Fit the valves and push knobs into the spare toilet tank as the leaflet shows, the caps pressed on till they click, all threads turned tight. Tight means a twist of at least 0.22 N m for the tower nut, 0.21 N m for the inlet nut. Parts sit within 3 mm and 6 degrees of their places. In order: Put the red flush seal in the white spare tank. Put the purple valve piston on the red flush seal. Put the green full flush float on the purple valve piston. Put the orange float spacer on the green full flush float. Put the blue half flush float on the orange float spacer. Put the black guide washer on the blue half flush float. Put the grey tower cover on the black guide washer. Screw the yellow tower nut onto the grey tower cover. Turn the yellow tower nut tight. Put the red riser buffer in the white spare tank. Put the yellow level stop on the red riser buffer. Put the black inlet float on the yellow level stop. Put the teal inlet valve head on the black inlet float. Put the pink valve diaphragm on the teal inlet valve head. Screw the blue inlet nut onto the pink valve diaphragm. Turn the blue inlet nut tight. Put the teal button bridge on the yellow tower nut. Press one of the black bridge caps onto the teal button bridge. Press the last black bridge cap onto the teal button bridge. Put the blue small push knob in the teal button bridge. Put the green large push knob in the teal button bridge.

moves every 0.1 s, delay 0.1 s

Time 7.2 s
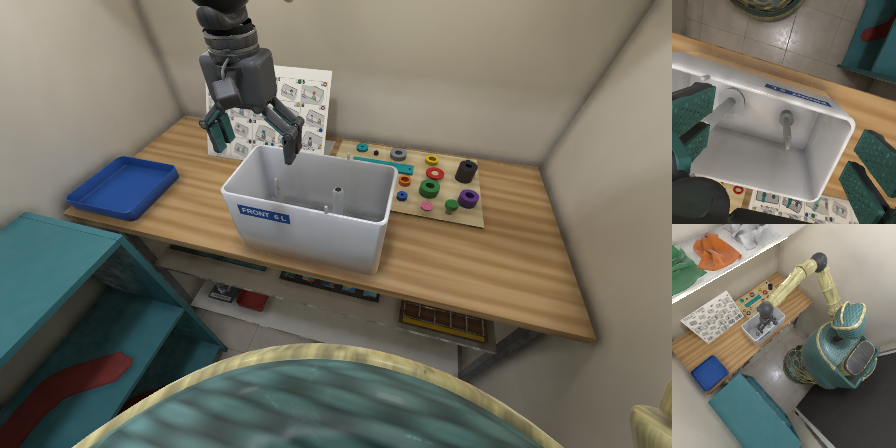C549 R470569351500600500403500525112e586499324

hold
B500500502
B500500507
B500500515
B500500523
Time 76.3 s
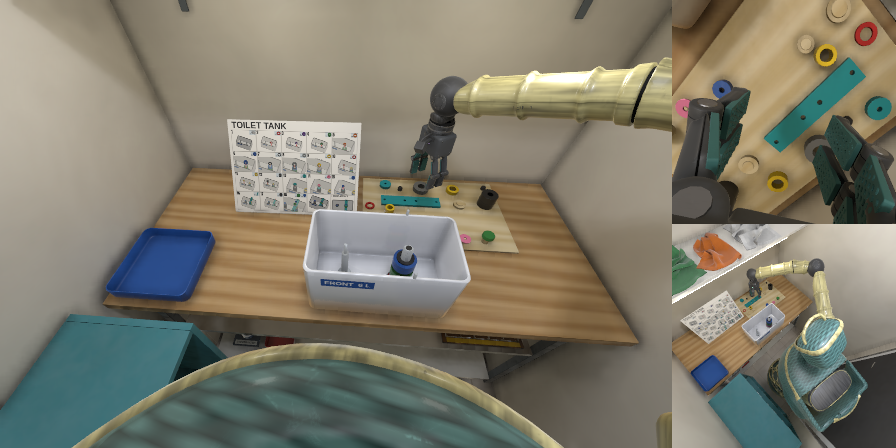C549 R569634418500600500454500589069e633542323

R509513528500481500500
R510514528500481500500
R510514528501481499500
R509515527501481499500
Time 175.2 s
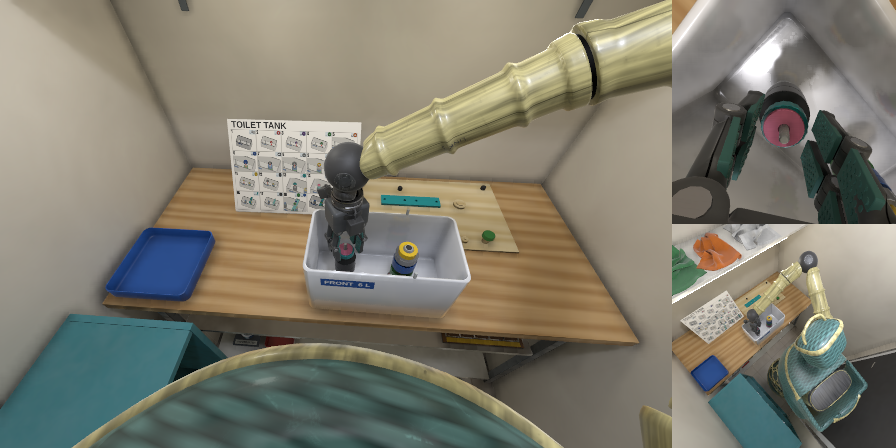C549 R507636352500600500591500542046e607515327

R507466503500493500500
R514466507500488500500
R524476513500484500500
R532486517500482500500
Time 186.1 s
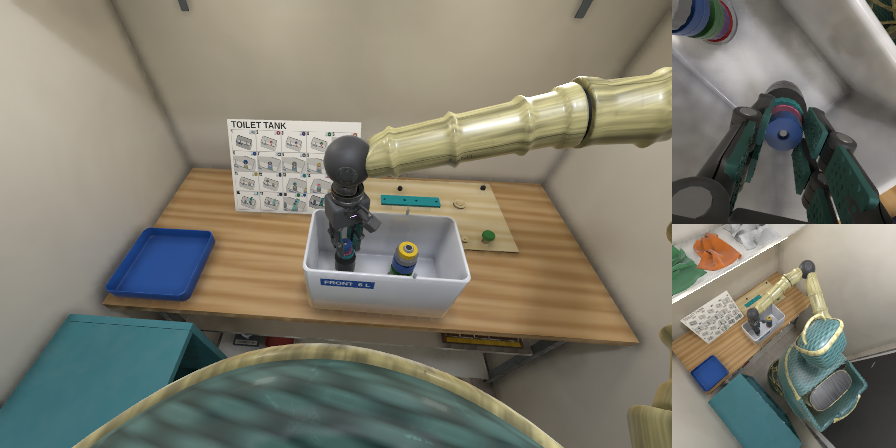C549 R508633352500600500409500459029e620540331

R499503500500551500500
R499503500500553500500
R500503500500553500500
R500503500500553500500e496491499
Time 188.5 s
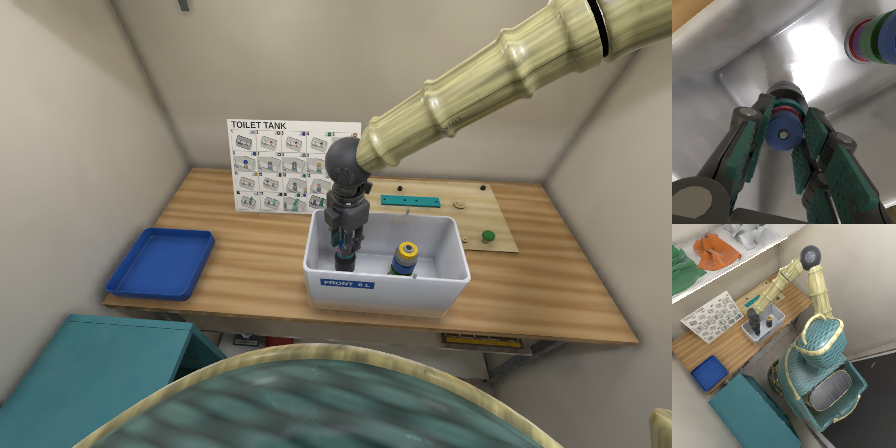C549 R507634352500600500544500410029e590495319

R500501500500531499500
R500501500500511499500
hold
R500501500500500500500
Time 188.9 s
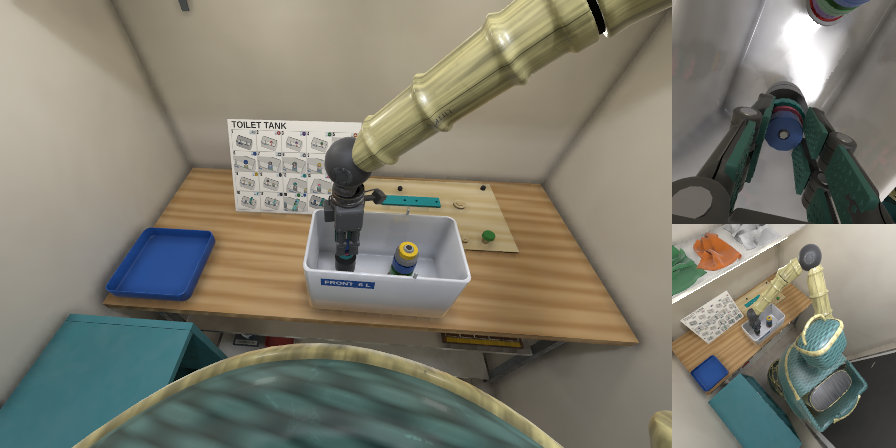C549 R508634352500600500508500400029e585491317

hold
R500500500
hold
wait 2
R500500500500500500510
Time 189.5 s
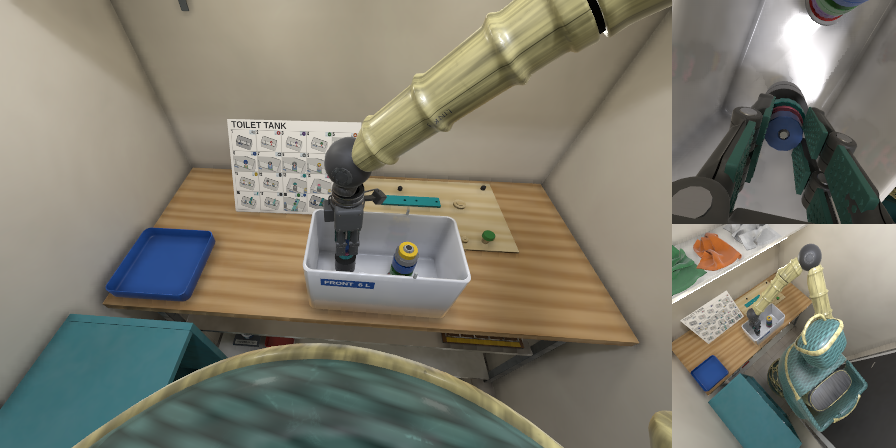C549 R507634352500600500508500400029e585491317

hold
hold
hold
R499500500500498500500
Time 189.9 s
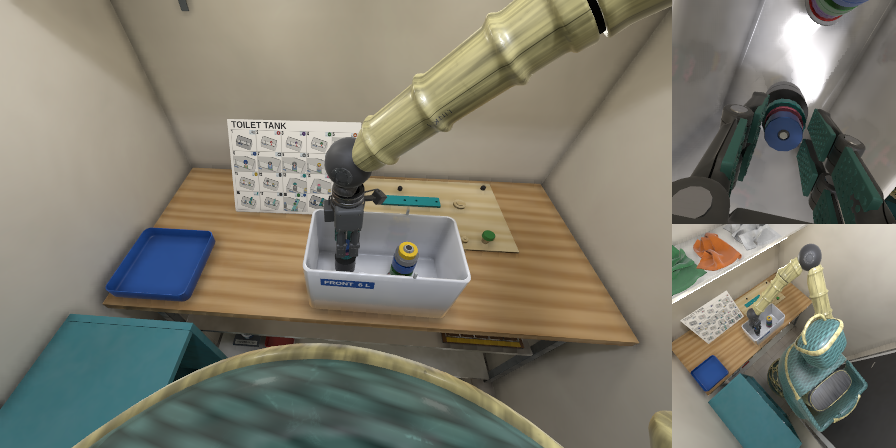C549 R508634352500600500507500400039e585491317

R499500500500482500500
R500501500500462500500
R501501500500451500500
R501501500500448500500
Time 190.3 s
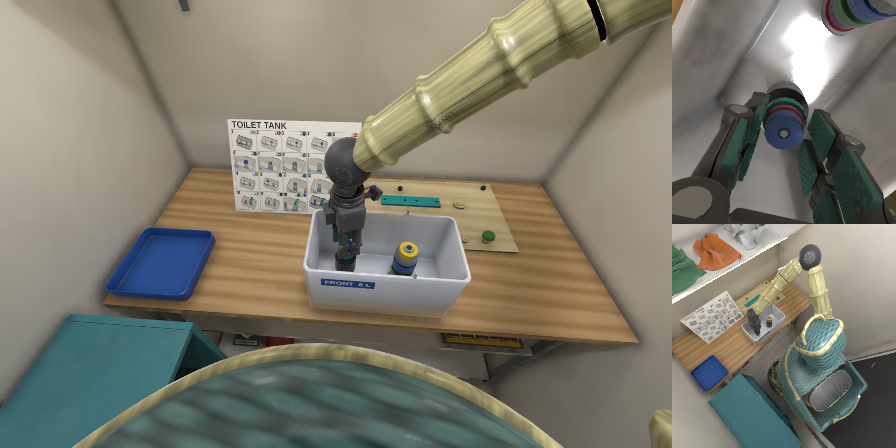C549 R508634352500600500543500410039e593497320

R499500499500448500500
R499500499500448500500
R500500500499448500500
R500501500499448500500
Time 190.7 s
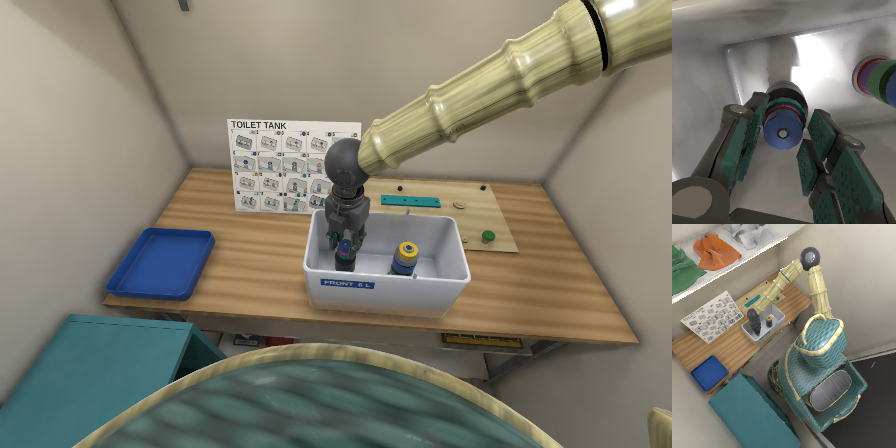C549 R507634351500600500591500458039e601505323

R499501500500448500500
R499500500500448500500
R499500499500447500500
R500500500500448500500
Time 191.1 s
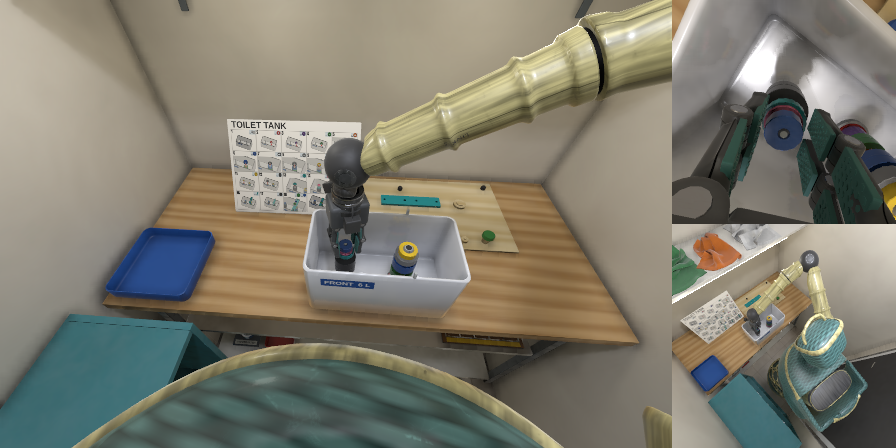C549 R507634352500600500590500543039e609517327

R500500500500448500500
R499500500500448500500
R500500500500448500500
R500500499499448500500
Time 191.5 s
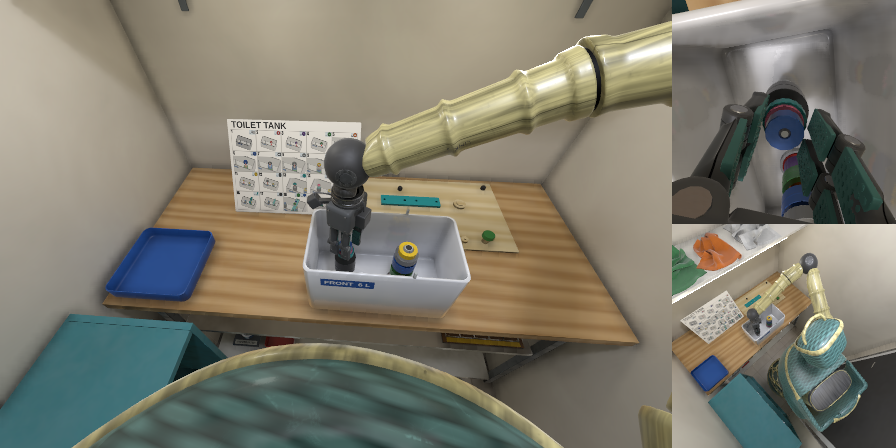C549 R507634352500600500534500594039e614524329

R500500499500448500500
R499500500500448500500
R499500500500448499500e507517504
R499500500500448500500
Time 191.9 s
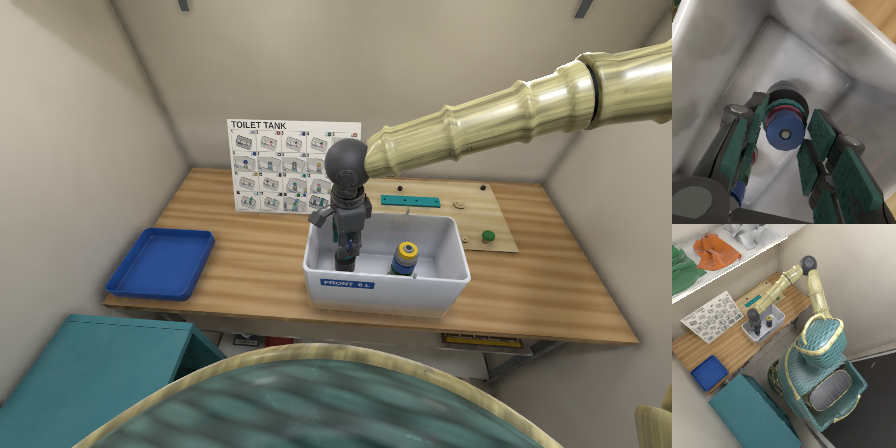C549 R507634352500600500458500591039e617531330

R500501500499447500500
R500500500499447500500
R499500500500448500500
R499500500500448500500
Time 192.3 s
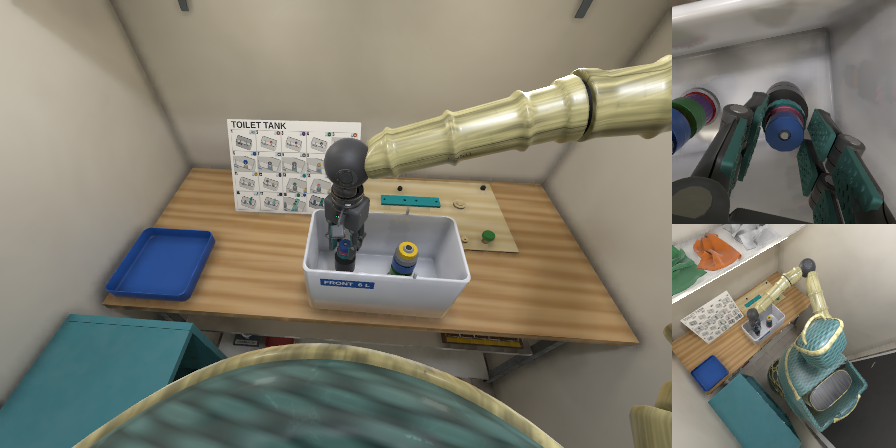C549 R507634352500600500406500535039e619537331

R500500499500448500500
R500500500500449500500e504512502
R500500500500465500500
hold
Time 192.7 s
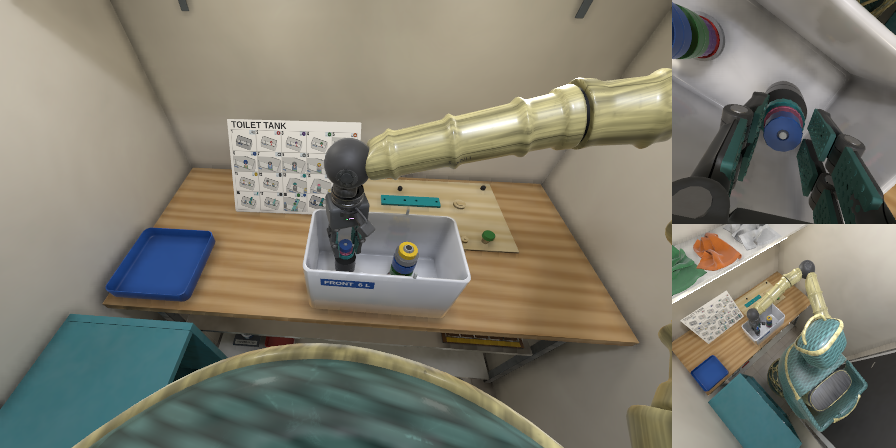C549 R507634352500600500407500462039e621542332

R500500500500498500500
R500499500500500500481
hold
hold
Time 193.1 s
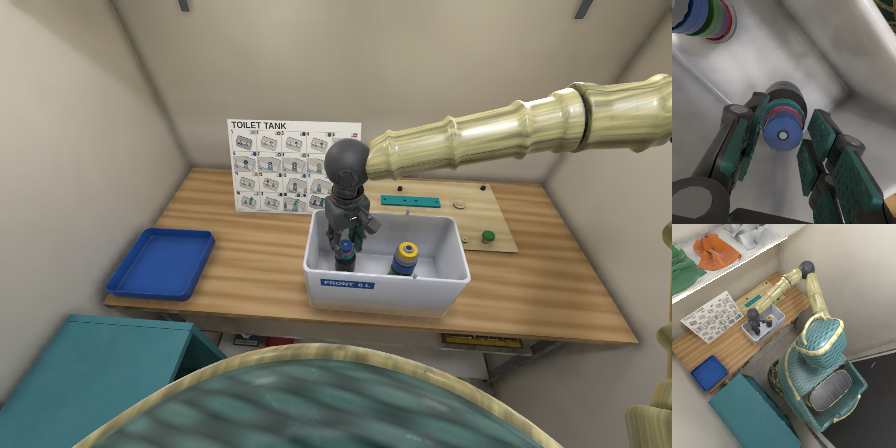C549 R508634352500600500410500457031e621542331

R499500499
R499500499500502500500
R499500499500518500500
R499500500500538500500
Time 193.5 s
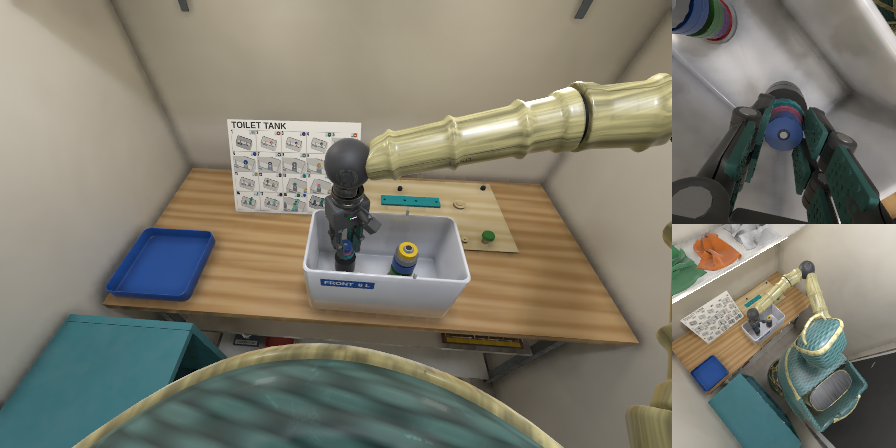C549 R508634352500600500408500461029e621541331

R499500500500549500500
R499500500501552500500e496489498
R500500500501552500500
R500500500500552500500
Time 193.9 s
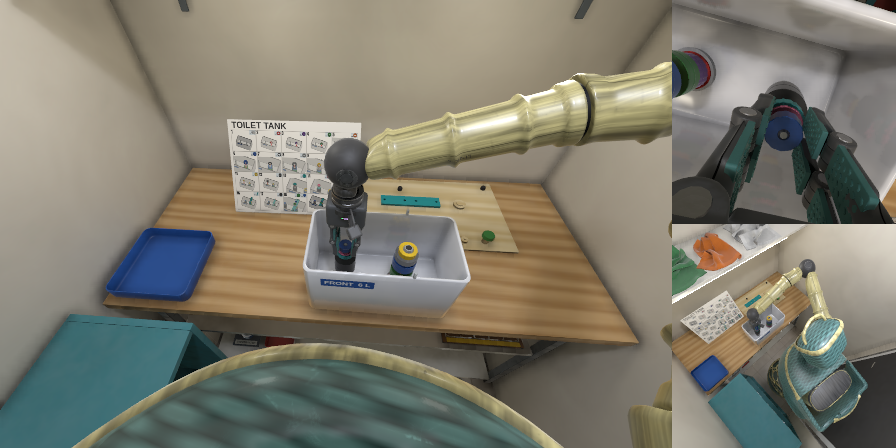C549 R507634352500600500402500522029e619537331

R500500500500552500500
R500500500500552500500
R500500500500553500500e494488498
R500500499501553500500
